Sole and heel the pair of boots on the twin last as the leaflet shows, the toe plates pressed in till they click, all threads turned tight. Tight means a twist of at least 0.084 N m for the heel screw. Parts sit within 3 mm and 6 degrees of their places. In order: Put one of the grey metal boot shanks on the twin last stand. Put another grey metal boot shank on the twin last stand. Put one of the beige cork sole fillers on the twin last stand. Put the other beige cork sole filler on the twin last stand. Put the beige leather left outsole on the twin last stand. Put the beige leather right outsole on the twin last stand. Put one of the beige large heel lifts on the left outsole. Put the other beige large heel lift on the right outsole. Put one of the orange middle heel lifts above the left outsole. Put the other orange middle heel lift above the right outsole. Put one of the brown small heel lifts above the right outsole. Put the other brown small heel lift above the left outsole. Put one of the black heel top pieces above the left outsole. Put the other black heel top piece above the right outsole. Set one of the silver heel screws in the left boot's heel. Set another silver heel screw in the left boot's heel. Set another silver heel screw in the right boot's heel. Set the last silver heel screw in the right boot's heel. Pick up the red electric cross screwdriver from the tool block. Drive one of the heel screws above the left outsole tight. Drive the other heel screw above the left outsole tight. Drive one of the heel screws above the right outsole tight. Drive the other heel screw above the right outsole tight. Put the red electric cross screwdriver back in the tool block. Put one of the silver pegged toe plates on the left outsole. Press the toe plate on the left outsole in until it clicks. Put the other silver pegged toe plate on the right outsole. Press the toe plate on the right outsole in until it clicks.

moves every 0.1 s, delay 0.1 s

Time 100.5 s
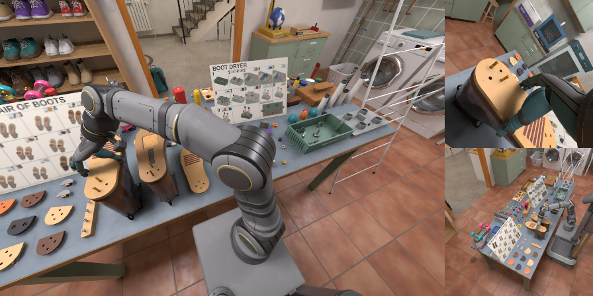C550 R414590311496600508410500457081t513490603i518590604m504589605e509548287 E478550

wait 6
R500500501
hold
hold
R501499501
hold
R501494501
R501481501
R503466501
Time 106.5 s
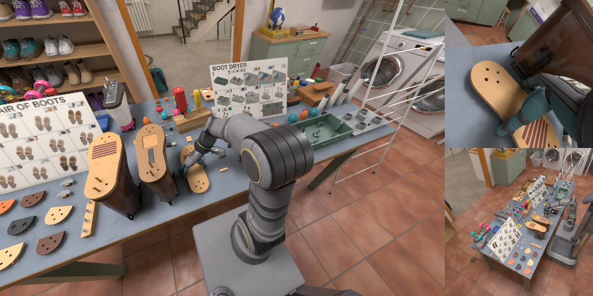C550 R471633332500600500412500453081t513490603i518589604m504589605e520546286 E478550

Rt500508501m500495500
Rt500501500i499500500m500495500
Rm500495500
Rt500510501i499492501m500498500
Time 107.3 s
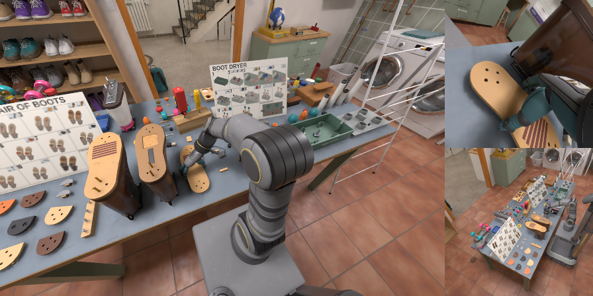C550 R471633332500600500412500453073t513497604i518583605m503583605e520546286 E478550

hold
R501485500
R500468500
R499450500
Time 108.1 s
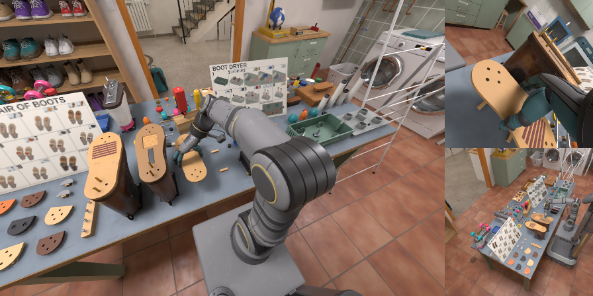C550 R470606332500600500412500453073t512498604i517583605m503583606e523544277 E478550

R492434498
R492436498
R491441497
R489454497500500501500
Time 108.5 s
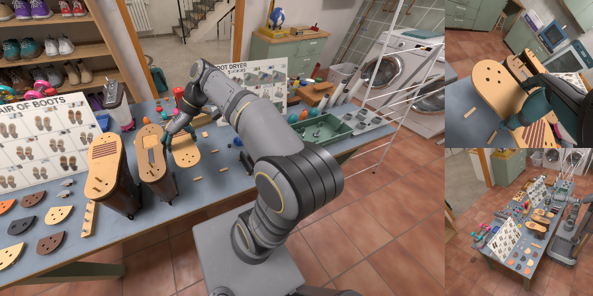C550 R467583331501600501412501453073t512498604i517583605m503583606e524544276 E478550

R486465496
R478473493501500501500
R468476489
R461484486502500501500
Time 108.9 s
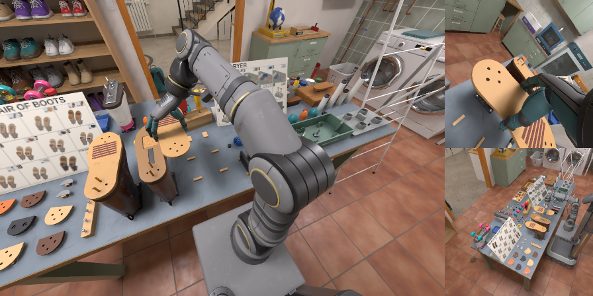C550 R459571328500600502412501453073t512498604i517583605m503583606e522545279 E478550

R459494486502500501500
R463507488
R468518490501500501500
R480525493501500501500
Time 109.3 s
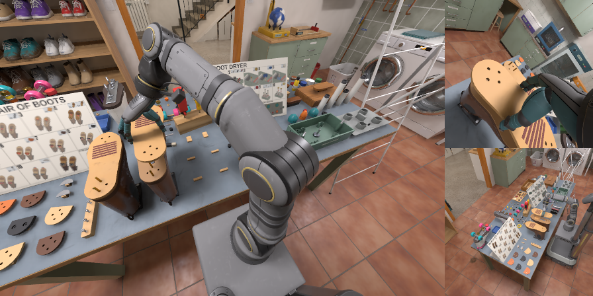C550 R444574323499600504412501453073t512498604i517583605m503583606e519545281 E478550

R490525497
R498517499
hold
hold
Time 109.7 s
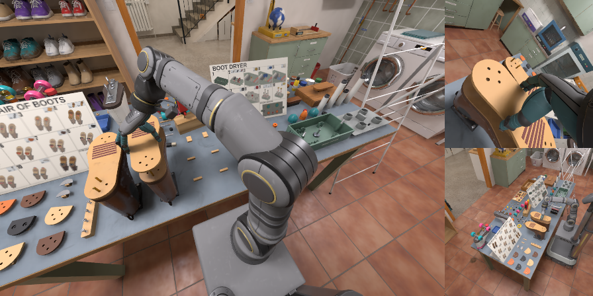C550 R443579322499600505412501453073t512498604i517583605m503583606e519545280 E478550

hold
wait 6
R501501501
R501503501501501501500
R501505500502501502500
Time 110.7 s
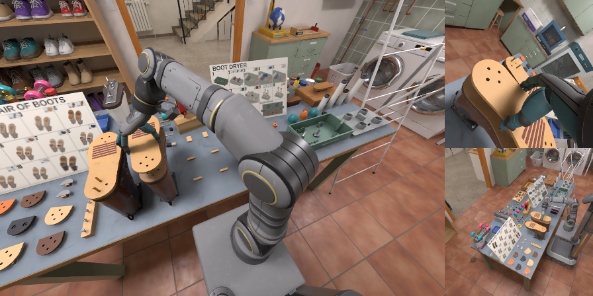C550 R443580322499600505412501453073t512498604i517583605m503583606e519545280 E478550

R501506500502502502500
R501506500
R501506501501501501500
R501505501
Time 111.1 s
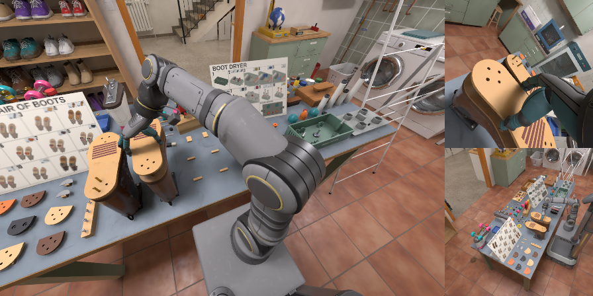C550 R443582322497600507411500455073t512498604i517583605m503583606e521545278 E478550

R501506501
R501506500
R500506500
R500505500
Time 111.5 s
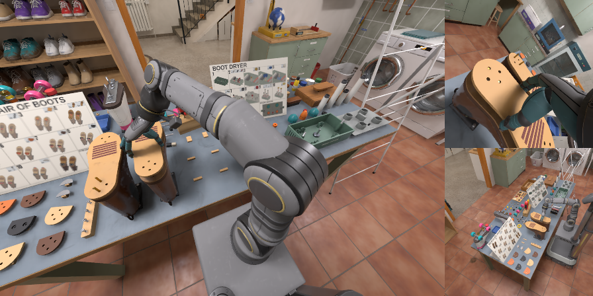C550 R443585322496600507411500455073t512498604i517583605m503583606e521545278 E478550

R500505501
R501505501
R501505501
R501505501
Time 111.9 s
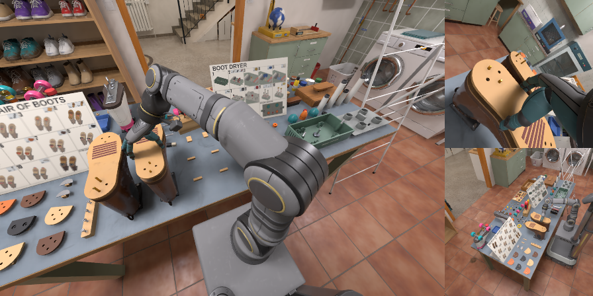C550 R443587322496600507411500455073t512498604i517583605m503583606e521545278 E478550

R500505501
R500506501
R500506500
hold
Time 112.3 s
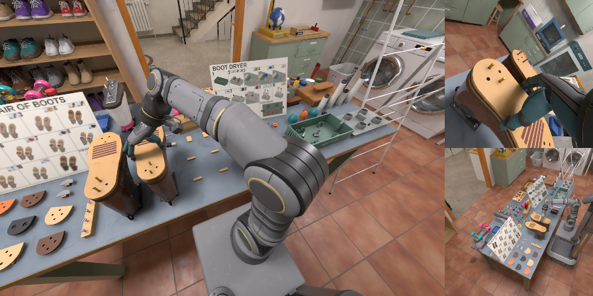C550 R443589322496600507411500455073t512498604i517583605m503583606e521545278 E478550

R501502501
hold
Ri500468498
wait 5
Rt502532498i500478501m500489500
Rt500509501i500494501m500497500
Rt500499500i500501500m500501500
Rt500499500i500501500m500501500
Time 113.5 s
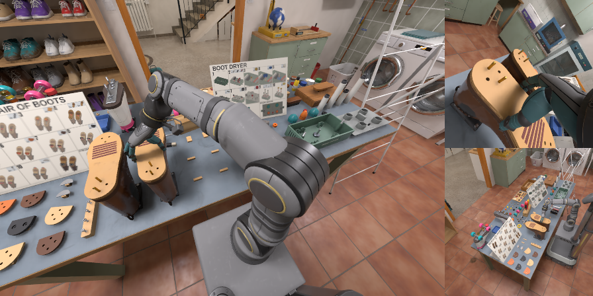C550 R443590322496600507411500455075t512496604i518584605m503584605e521545277 E478550

Rt500499500i500501500m500502500
Rt500499500i500502500m500502500
Rt500495499i500506499m500504500
hold
Ri500502500
Rt501498500
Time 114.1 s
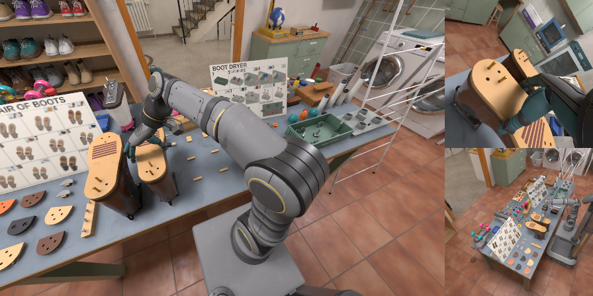C550 R443590322496600507411500455081t512491603i518591603m503589606e521545277 E478550

hold
hold
hold
hold
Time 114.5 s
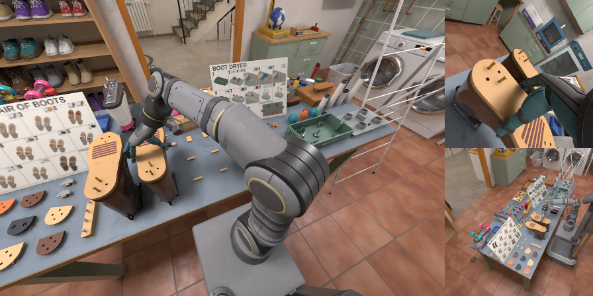C550 R443590322496600507411500455081t513490603i518590604m503589605e521545277 E478550

hold
R500500500
R500501500
hold
R501499501
hold
R501494501
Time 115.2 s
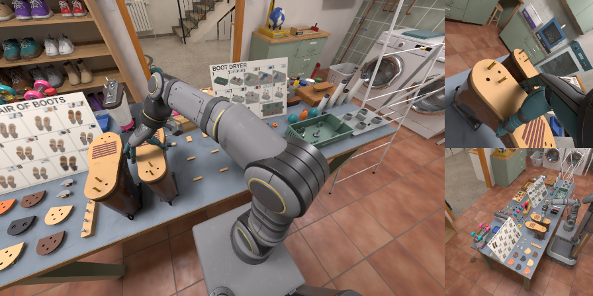C550 R443590322496600507411500455081t513490603i518590604m503589605e521545277 E478550

R500483501
R500470501499501500500
R500463502499504500500
R501465503499508500500
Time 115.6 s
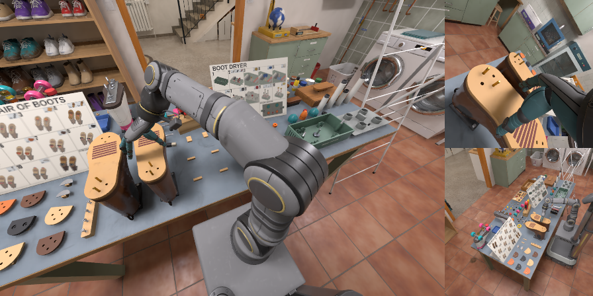C550 R443581322496600507410500456081t513490603i518590604m503589605e521545278 E478550

R501475504499514500500
R501484506499519501500
R501493506499522501500
R501498507499523501500
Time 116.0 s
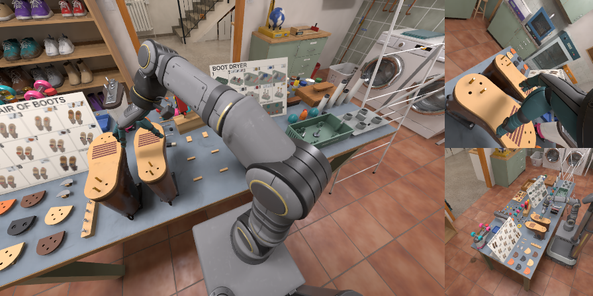C550 R443574324497600506403499476081t513490603i518590604m503589605e522544276 E478550

R501501507499523501500
R501502507499524501500
R501501507499524501500
R501502507499523500500
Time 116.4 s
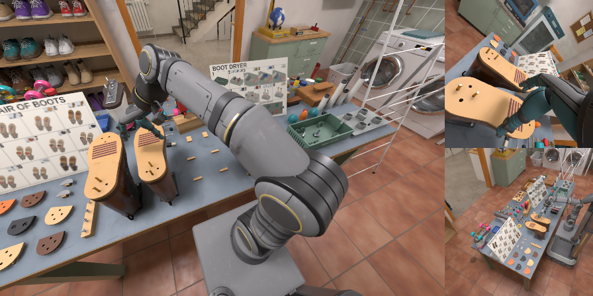C550 R443575326498600506400498505081t513490603i518590604m503589605e525544271 E478550

R501501507499522500500
R501502507499521501500
R501501505500517501500
R501501504500513501500
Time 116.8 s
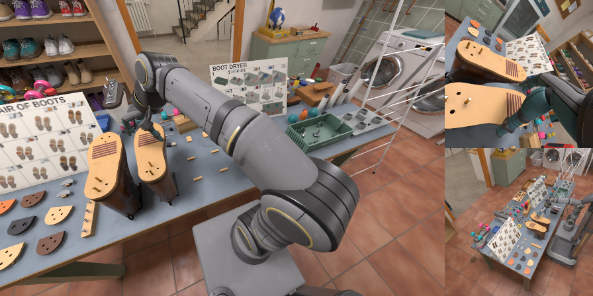C550 R444575328499600505405497531081t513490603i518590604m503589605e526545268 E478550

hold
hold
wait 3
R501500501
hold
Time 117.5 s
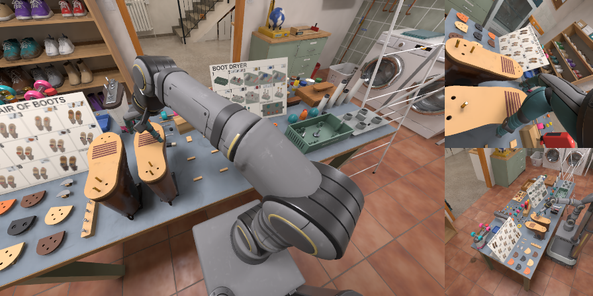C550 R444575329499600505407497536081t513490603i518590604m503589605e526545267 E478550

hold
R501500501
B499502500
B498508500
B496517500
B494526500
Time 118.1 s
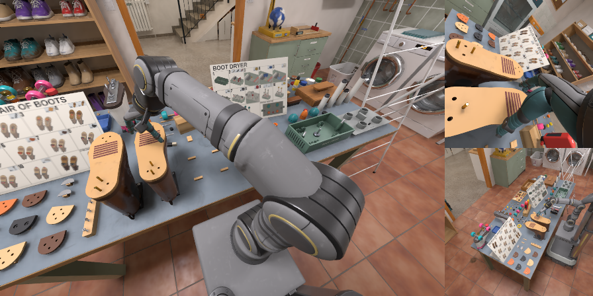C550 R442575327498600505407497536081t513490603i518590604m503589605e524545266 E478550

B491534500
B489541500
B488549500
B487555500
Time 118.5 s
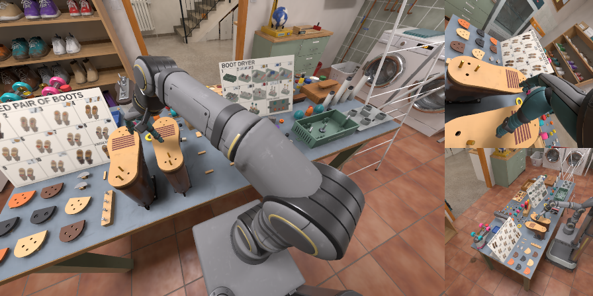C550 R442580326498600505407497536081t513490603i518590604m503589605e524549265 E478550

B485561500
B483565500
B482569501
B482572501
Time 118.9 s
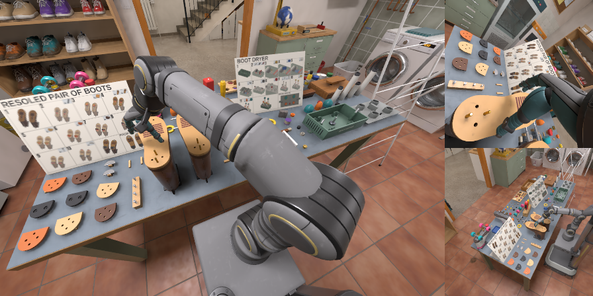C550 R439578322499600505407497536081t513490603i518590604m503589605e522547261 E478550

R500500501 B482574500
B482574500
B481573500
B482572500
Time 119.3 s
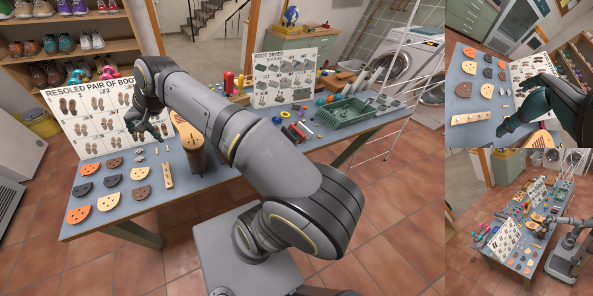C550 R442574318499600505406497534081t513490603i518590604m503589605e525544259 E478550

B482569500
B484566500
B484561500
B486555500
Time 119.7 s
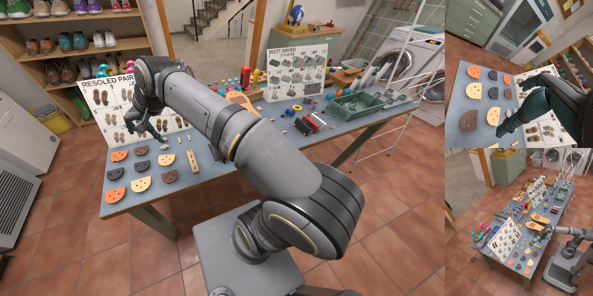C550 R437576318499600505407497536081t513490603i518590604m503589605e519546256 E478550

B487549500
B490542500
B492535500
B494526500
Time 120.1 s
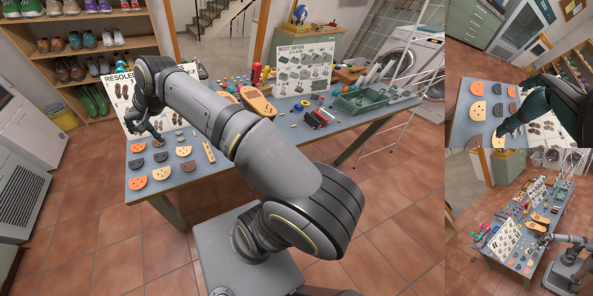C550 R446575327499600505407497537081t513490603i518590604m503589605e528544265 E478550

B495518500
B497509500
hold
hold
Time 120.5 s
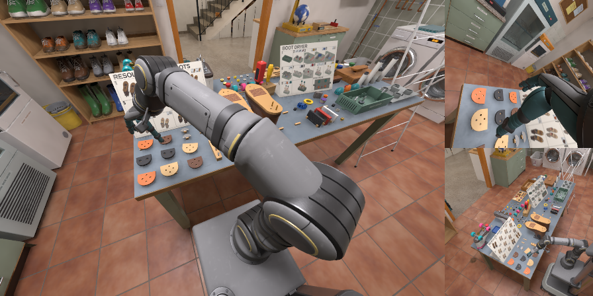C551 R449577327499600505406497535081t513490603i518590604m503589605e531546266 E478550

hold
hold
R490506508500503500500t500503501i500496501m500497500
R480514517500507500500t500505501i500495501m500495500
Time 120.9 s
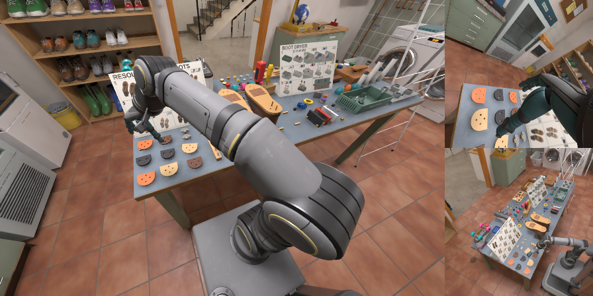C551 R448577327499600505407497536081t513490603i518589604m503589605e530546266 E478550

R467524527499512500500i500495501
R462530531499515501500t500505501i500496501m500496500
R462537532499518501500t500506501i500496501m500499500
R466541529500520501500t500518502i499488501m500495500
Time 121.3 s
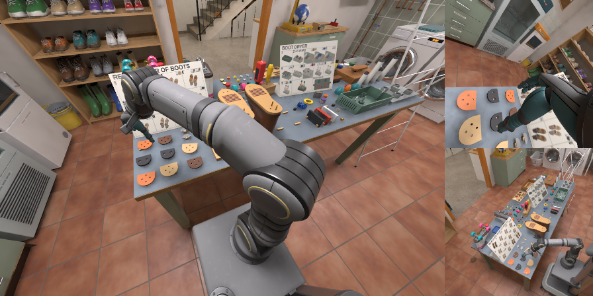C551 R435588337500600504414498551074t513496605i518583606m503584605e523547278 E478550

R475544524500522501500t500502500i500499500m500499500
R484544517500522502500t500512501i500494501m500495500
R498545509500523502500t500491499i500506499m500501500
R510545501500522501500t500493499
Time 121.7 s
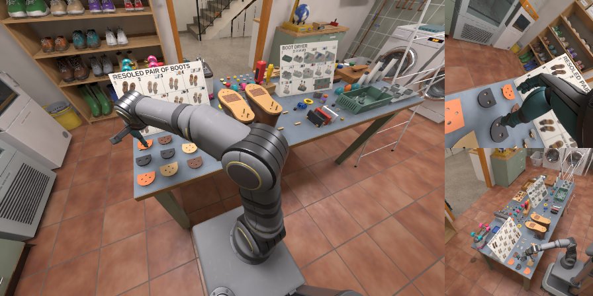C551 R429604343499600503431497572060t513506606i518577607m503580605e517549286 E478550

R523544492499522501500
R533542486499521501500
R540538481499520501500
R542533479499518500500
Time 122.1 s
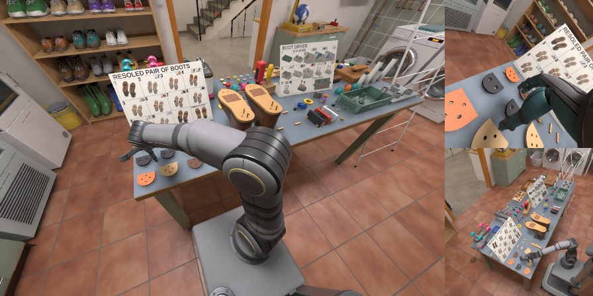C551 R439619339499600503452497588072t513497605i518582605m503582605e519547281 E478550

R535525481499513500500
R526517486499509500500
R515509493500505500500
hold
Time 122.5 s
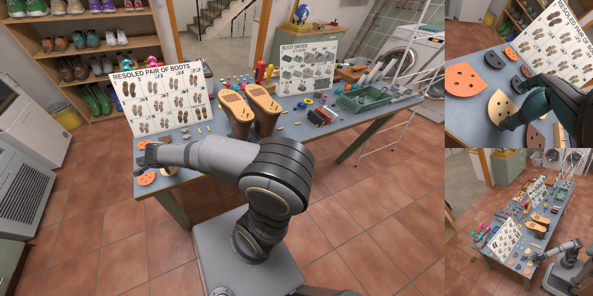C551 R449626334499600502464498593073t513497605i518582605m503582605e524546275 E478550

hold
R500500500
hold
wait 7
R498509499499500500500
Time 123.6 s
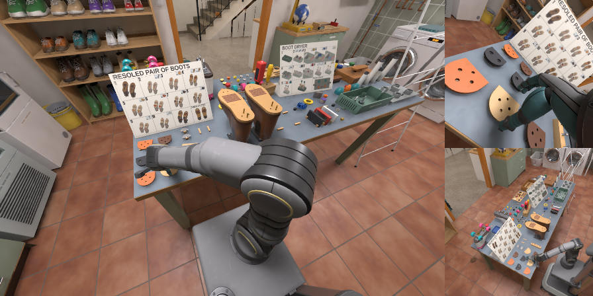C551 R449627333499600502465498594073t513497605i518582605m503582605e524546275 E478550

R496519497499499500500
R496523497
R498519498
R500511500
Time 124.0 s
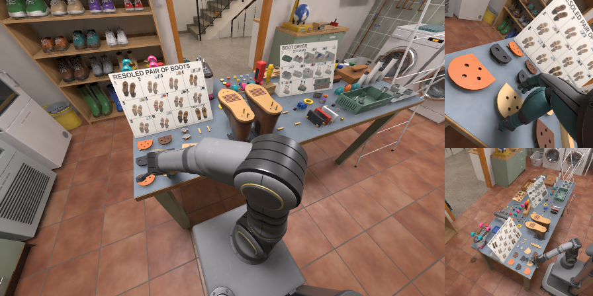C551 R448633332499600501464498593073t513497605i518582605m503582605e521547278 E478550

hold
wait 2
Rt500501500i500498500m500498500
Rt500504500i500495500m500495500
hold
